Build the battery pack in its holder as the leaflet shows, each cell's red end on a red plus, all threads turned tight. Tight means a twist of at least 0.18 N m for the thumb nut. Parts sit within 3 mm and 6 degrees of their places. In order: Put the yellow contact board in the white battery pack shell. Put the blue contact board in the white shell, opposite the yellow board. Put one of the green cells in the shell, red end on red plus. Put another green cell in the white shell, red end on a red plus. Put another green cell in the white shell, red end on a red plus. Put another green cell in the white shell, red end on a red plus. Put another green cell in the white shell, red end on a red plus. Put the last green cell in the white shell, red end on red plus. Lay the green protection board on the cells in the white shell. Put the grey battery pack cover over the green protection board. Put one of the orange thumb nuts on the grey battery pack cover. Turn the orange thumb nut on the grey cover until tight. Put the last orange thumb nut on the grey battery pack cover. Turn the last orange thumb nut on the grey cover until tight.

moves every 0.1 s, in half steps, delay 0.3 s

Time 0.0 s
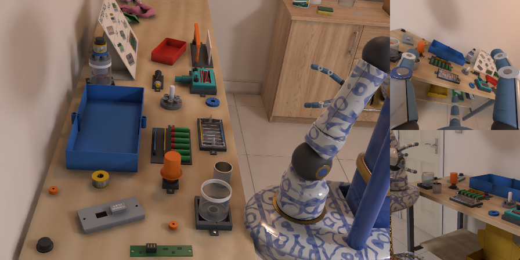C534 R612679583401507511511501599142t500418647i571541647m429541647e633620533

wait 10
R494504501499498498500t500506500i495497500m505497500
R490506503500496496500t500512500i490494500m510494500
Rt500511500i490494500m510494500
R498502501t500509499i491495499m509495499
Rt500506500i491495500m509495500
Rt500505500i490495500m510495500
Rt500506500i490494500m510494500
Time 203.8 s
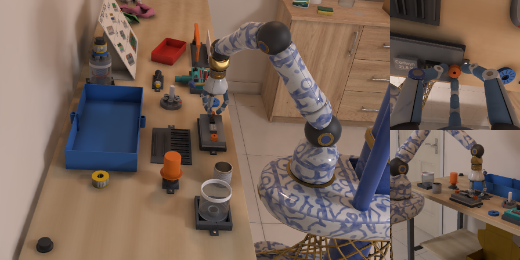C534 R540732632500600500520500598031t500476646i520511646m479511647e568629567

R500498500502382499500
R500500500500380500500
R500500500500380500500
R500498500500380500500
R500498500500380500500
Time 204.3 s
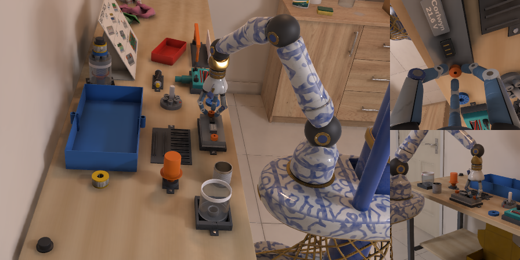C534 R540732632500600501421500562030t500476646i520511646m480511646e575625573

R500500500500380500500
R500500500501380502500
R500500500503380501500
R500500500502380499500e511498510
R500500500500380500500
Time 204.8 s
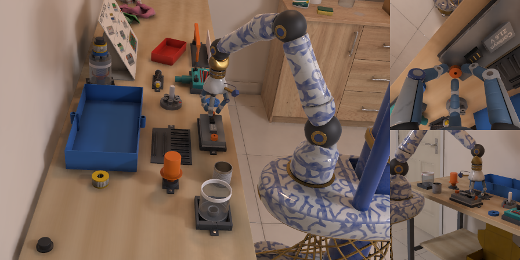C534 R540732632500600500410500456030t500476646i520511646m480511646e581623579

R500500500500380500500
R502500499501384502500
R500502500503400501500
R500504500502424499500
R500502500500458500500
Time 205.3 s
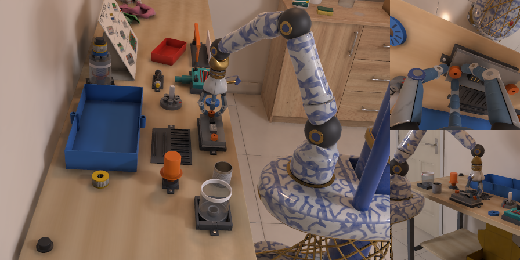C534 R540732632500600500499500400030t500476646i520511646m480511646e585623583

hold
R502500499500498500500
hold
R500500500t500502500i498499500m502499500
R500500500500504500500t500504500i496498500m503498500
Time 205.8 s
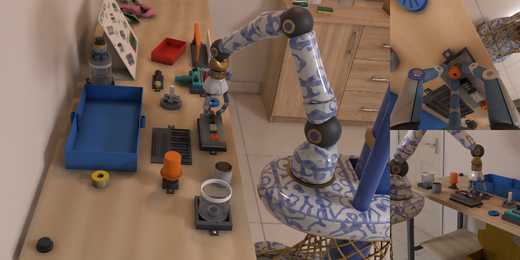C534 R540733632500600500544500410030t500476646i520511646m480511646e587623585

R500500500500508500500t500504500
R500500500500514500500t500504500i496498500m504498500
R500500500500522500500t500504500i496498500m499501500
R500500500500538500500t500499500i499499500
R500500500500556500500t500506497i492496496m508494496
R500500500498578501500t500511495i486493492m516490492
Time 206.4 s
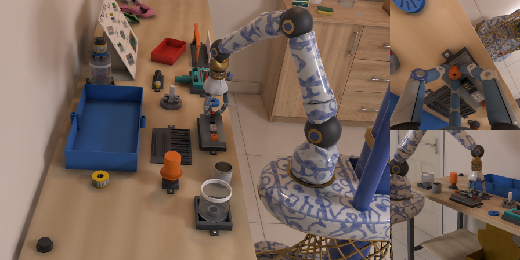C534 R540733632500600500539500408024t500480646i516510646m482510647e587623585

R500500500498596501500t500513494i483491490m518489491
R500500500500606500500t500514493i481491489m519488489
R500500500499608498500t500515492i479490487m520487488
R500498500497610499500
R500498500498608501500t500514493m519486488e480502480
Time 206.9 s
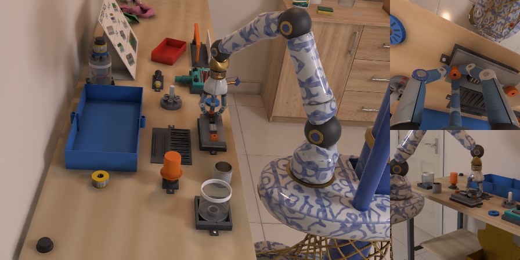C534 R540733632500600500481500402020t500483646i515507646m484511646e585623583

R500498500500608500500
R500498500500608500500
R501500502498608501500
R501500502498608501500
R501498502499608498500
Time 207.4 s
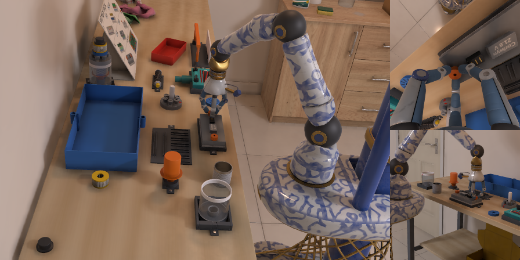C534 R540733632500600500407500463019t500483645i515507646m484511646e580624578

R501498502499608498500
R501500502498608501500
R501500502498608501500i478492488
R503500501500608500500
R503500501500608500500m517485489e474514474
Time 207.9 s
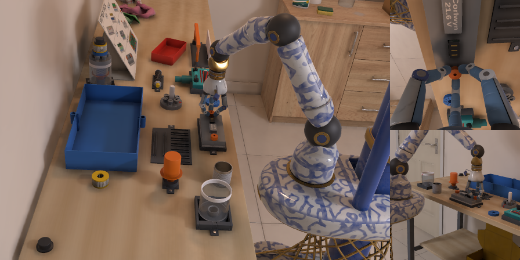C534 R540733632500600500419500559019t500483645i516507646m485511646e575625574

R503500501500610500500
R503500501497610499500
R503500501498608501500
R503500501500606500500
R503500501499608498500
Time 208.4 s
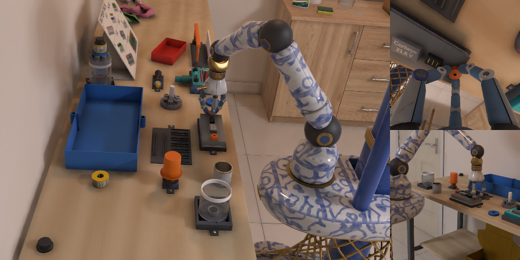C534 R540733632500600501506499600019t500483645i516507646m485510646e569628568

R503500501497608499500
R502500499498608501500e467526474
R503500498500608500500
R502502499499608498500
R502502499500606500500
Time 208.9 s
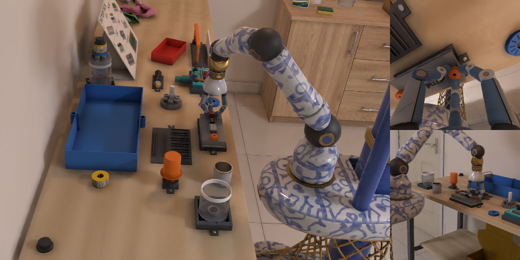C534 R540733632500600500587500549019t500482646i515507646m484510646e562633563

R502500499500588500500
R500500500500566500500
R500502500500536500500
R500500500500512500500t501515493m519487488
hold
